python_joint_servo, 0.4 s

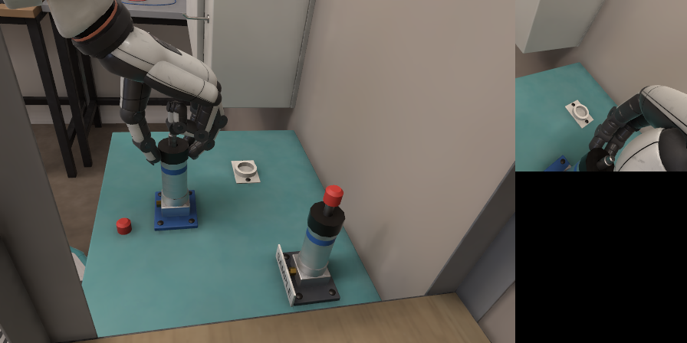R joints 27 4 101 17 70 -93, 579 -124 134, -1 1 -100, 85 52 0, 37, tips 21 38 176, 34 96 178, 9 96 177, -14 58 82, -30 58 74. Torso joints 385. Camera 663 -579 450, 8 79 -61, 99 -2 11
arm.servo_j([0.474, 0.072, 1.765, 0.302, 1.230, -1.616])
arm.gripper.move(0.037)
arm.move_thumb(0.021, 0.038, 0.176)
arm.move_index(0.034, 0.096, 0.178)
arm.move_middle(0.009, 0.096, 0.177)
arm.move_ring(-0.014, 0.058, 0.082)
arm.move_little(-0.030, 0.058, 0.074)
torso.move(0.385)

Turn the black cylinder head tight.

arm.servo_j([0.384, -0.085, 1.939, 0.196, 0.848, -0.922])
arm.gripper.move(0.022)
arm.move_thumb(0.022, 0.049, 0.174)
arm.move_index(0.033, 0.091, 0.177)
arm.move_middle(0.009, 0.091, 0.176)
arm.move_ring(-0.014, 0.060, 0.080)
arm.move_little(-0.030, 0.059, 0.072)
